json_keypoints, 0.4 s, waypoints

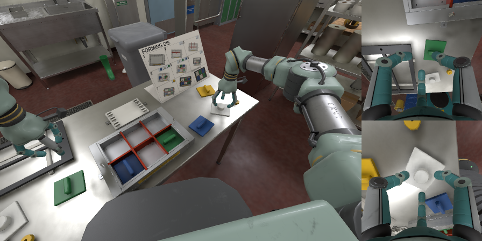R 620 -349 61, 0 0 -100, -91 41 0, 60, tips 0 -38 146, 33 19 147, -33 19 147. L 418 346 168, 0 -1 -100, -60 -80 1, 47, tips 0 32 146, 27 -16 146, -27 -16 146. Base. Head -12 50. Camera 102 -14 592, 63 -13 -77, -20 -98 0
{"right": {"points": [620.0, -349.5, 180.6, 656.1, -365.5, 60.5, 583.5, -333.1, 60.7], "thumb": [0.0, -37.6, 146.4], "index": [32.6, 19.1, 147.0], "middle": [-32.6, 19.1, 147.0]}, "left": {"points": [418.3, 347.0, 287.6, 398.0, 319.2, 167.8, 438.2, 373.4, 167.4], "thumb": [0.0, 32.3, 146.5], "index": [27.2, -15.8, 146.4], "middle": [-27.1, -15.9, 146.2]}, "base": [0.0, 0.0, 0.000], "head": [-0.202, 0.868]}

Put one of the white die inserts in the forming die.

{"right": {"points": [620.1, -349.7, 180.5, 656.1, -365.7, 60.4, 583.4, -333.2, 60.7], "thumb": [0.0, -38.0, 147.2], "index": [32.9, 19.4, 147.0], "middle": [-32.9, 19.4, 147.0]}, "left": {"points": [416.7, 356.9, 289.7, 397.0, 329.6, 169.7, 436.5, 383.9, 169.6], "thumb": [0.0, 32.2, 146.4], "index": [27.2, -15.8, 146.6], "middle": [-27.0, -16.1, 146.3]}, "base": [0.0, 0.1, 0.000], "head": [-0.201, 0.868]}
